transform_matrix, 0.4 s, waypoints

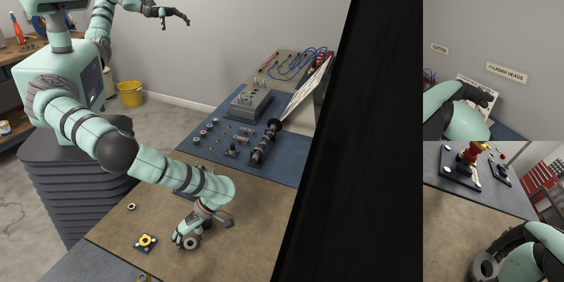R 414 -437 18, 0 0 -100, -96 -28 0, 35, tips 13 13 105, 17 61 106, 3 61 105. L 377 157 499, 44 -73 -52, -89 -45 -11, 81, tips 13 10 103, 18 -89 104, 3 -89 105. Base. Camera 458 -918 727, 4 82 -58, 100 -5 0
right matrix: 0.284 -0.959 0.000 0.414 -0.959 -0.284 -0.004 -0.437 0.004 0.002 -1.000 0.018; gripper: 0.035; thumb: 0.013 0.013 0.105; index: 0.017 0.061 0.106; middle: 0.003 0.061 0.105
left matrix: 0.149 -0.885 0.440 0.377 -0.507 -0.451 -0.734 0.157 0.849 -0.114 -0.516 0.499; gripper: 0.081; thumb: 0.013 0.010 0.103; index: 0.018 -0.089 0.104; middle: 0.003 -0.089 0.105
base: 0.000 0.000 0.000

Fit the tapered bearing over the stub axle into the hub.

right matrix: 0.284 -0.959 -0.001 0.415 -0.959 -0.284 -0.004 -0.436 0.004 0.002 -1.000 0.026; gripper: 0.019; thumb: 0.014 0.023 0.104; index: 0.017 0.055 0.105; middle: 0.003 0.059 0.105
left matrix: 0.150 -0.885 0.440 0.377 -0.507 -0.451 -0.734 0.157 0.849 -0.113 -0.517 0.499
